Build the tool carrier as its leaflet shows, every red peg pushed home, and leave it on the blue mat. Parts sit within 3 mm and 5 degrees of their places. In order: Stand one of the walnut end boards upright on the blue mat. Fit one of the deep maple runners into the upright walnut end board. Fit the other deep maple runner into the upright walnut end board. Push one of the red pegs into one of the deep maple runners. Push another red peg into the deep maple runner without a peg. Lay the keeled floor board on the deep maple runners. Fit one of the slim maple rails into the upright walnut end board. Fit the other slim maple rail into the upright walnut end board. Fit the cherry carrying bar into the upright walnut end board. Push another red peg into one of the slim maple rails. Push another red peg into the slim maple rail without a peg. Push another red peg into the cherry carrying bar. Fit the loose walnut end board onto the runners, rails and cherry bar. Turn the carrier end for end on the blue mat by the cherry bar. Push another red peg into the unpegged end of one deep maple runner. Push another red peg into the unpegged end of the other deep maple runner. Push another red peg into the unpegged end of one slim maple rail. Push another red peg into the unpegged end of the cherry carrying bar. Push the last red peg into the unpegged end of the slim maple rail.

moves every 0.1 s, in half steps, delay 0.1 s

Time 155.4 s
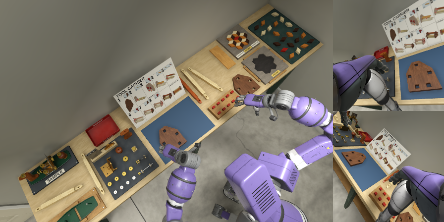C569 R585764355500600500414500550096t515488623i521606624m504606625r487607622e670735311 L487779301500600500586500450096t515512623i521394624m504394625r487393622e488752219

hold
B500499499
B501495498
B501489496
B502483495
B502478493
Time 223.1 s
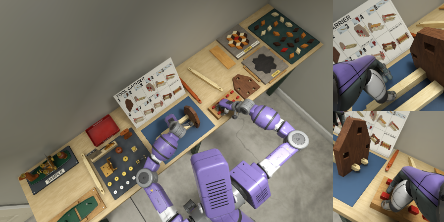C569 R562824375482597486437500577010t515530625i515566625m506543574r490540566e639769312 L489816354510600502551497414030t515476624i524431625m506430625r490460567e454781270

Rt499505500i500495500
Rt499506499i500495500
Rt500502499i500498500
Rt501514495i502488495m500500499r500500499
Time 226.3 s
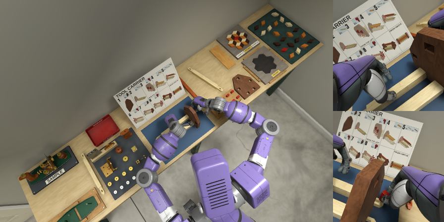C569 R520818378472594484441496581000t520538624i516560625m507545562r490543556e615785333 L489816354509600502551497414030t515476624i524431625m506430625r490460567e454781270

R488512490505494493500t500531485
R489516491505494493500
R493514495503498494500
R498510498
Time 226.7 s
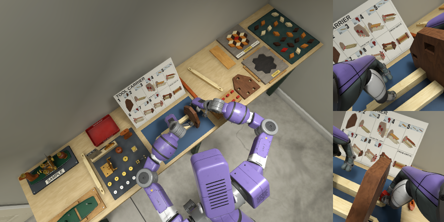C569 R518820377475596485439496579000t519537624i516560625m507545562r490543556e613786334 L489816354510600502551497414030t515476624i524431625m506430625r490460567e454781270

Rt500531485i507468484
hold
hold
R500494500502498500500
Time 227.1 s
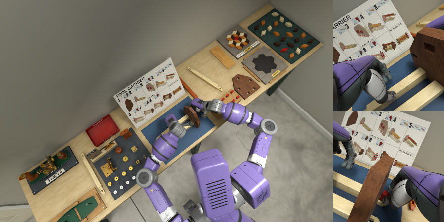C569 R518821376477596486439497579000t517537624i516560625m507545562r490543556e613786334 L489816354509600502551497414030t515476624i524431625m506430625r490460567e454781270

R500486500504496501500
R500488502508494503500
R500498500510492503500
R498508500508492501500
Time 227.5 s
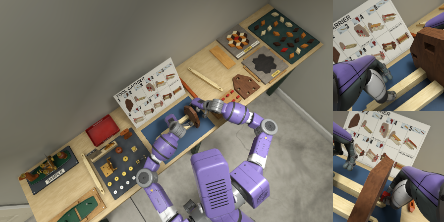C569 R518819377476596488437494577000t515537624i516560625m507545562r490543556e613786334 L489816354510600502551497414030t515476624i524431625m506430625r490460567e454781270

R498514500504496497500
hold
hold
R500504498500500498500
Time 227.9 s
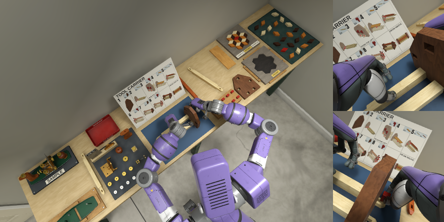C569 R518820377477597491434491575000t513538624i516560625m507545562r490543556e614786334 L489816354509600503551497414030t515476624i524431625m506430625r490460567e454781270

R500496498
hold
Rt507531485i507468483
R500498500
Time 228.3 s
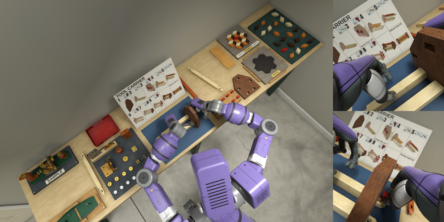C569 R518820376477597491434492575000t513538624i516560625m507545562r490543556e613786334 L489816354510600502551497414030t515476624i524431625m506430625r490460567e454781270

hold
hold
R500500500495500507500
R502502500491500511500
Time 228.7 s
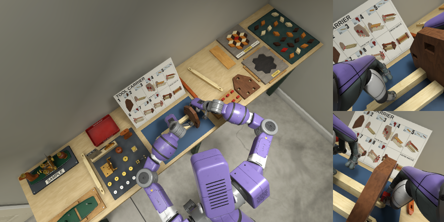C569 R518819376478597491434492575000t514538624i516560625m507545562r490543556e613786334 L489816354510600502551497414030t515476624i524431625m506430625r490460567e454781270

R504502499490500514500
R504502499488500514500
R502502500488500514500
R502502500488500514500
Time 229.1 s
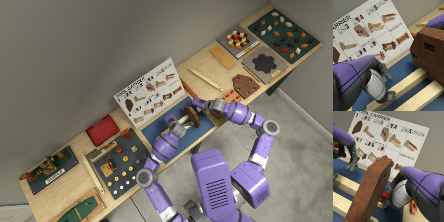C569 R518819376469594484435491575000t514538624i516560625m507545562r490543556e616786332 L489816354510600502551497414030t515476624i524431625m506430625r490460567e454781270

R502502500488500514500
R502504500490500514500
R500510500t508531485
R500514498
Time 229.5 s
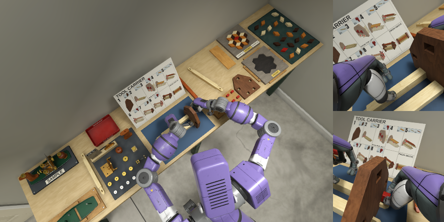C569 R518820376460589477436491576000t514538624i516560625m507545562r490543556e617787331 L489816354510600502551497414030t515476624i524431625m506430625r490460567e454781270

R498512498502498498500
hold
R498500500500500500500
hold
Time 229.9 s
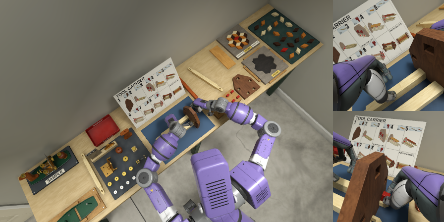C569 R518822376460589477435491575000t515537624i516560625m507545562r490543556e617787331 L489816354510600502551497414030t515476624i524431625m506430625r490460567e454781270

R500500498500500500500
R500504498503500494500
R498508498505502489500
R496510499507502489500
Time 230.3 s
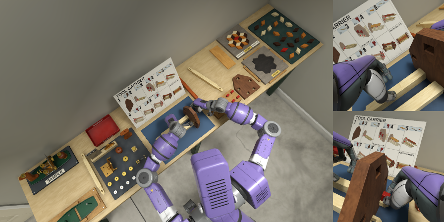C569 R518822376461589477435491576000t515537624i516560625m507545562r490543556e617787331 L489816354509600502551497414030t515476624i524431625m506430625r490460567e454781270

R498510498509502489500
R498512498507500489500
R498512498505500493500
R498514500503500495500
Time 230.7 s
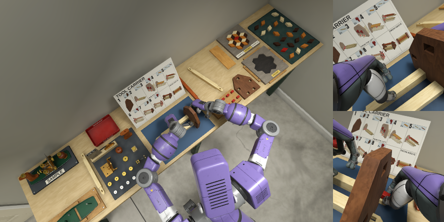C569 R517824375468593482435493576000t516537624i516560625m507545562r490543556e616788332 L489816354509600502551497414030t515476624i524431625m506430625r490460567e454781270

R500516500
hold
hold
hold
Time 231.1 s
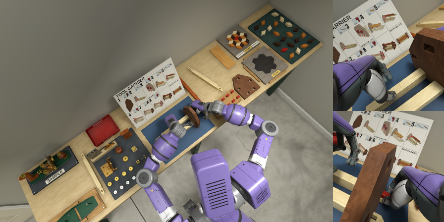C569 R517826375470594484435492576000t516537624i516559625m507545562r490543556e615788332 L489816354509600502551497414030t515476624i524431625m506430625r490460567e454781270

hold
Rt503518493i503482493
Rt500502500i500498500
Rt500499500i500501500
Rt500499500i500501500
Rt500499499i500501499
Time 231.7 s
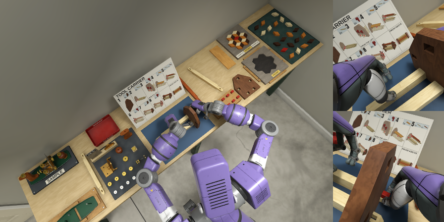C569 R517827375470594483435493576003t516535625i515561626m507545562r490543556e615789332 L489816354510600502551497414030t515476624i524431625m506430625r490460567e454781270

R500502500t500498500i500502500
Rt500491500i500508500m500500502r500498503
Rt499491500m500499507r500499505
Rt499494500i499504500m500499506r500499505
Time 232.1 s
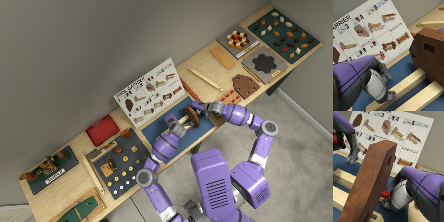C569 R517827375470594483435493576011t516530624i515567625m507545564r490542558e615789332 L489816354510600502551497414030t515476624i524431625m506430625r490460567e454781270

Ri499499500m500500506r500499505
R505492503i500498500m500500502r500499505e506488499
R514476510m500500502r500499504
R531460520m500500502
